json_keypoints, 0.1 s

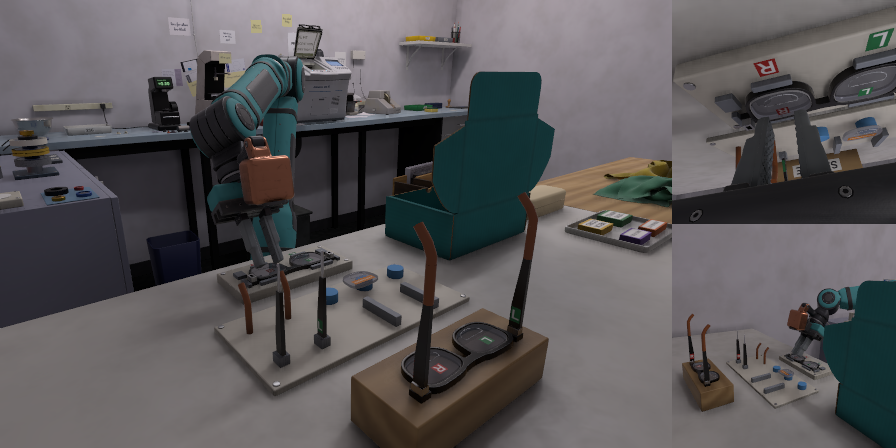R 412 -97 45, 59 11 -80, -20 98 -1, 20. Camera 1012 -262 304, -86 40 -32, 43 91 0
{"arm": {"points": [341.9, -110.0, 141.1, 416.3, -116.3, 45.0, 408.4, -77.1, 44.6]}}

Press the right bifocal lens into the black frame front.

{"arm": {"points": [341.3, -110.0, 137.2, 415.8, -116.4, 41.2, 407.9, -77.1, 40.8]}}
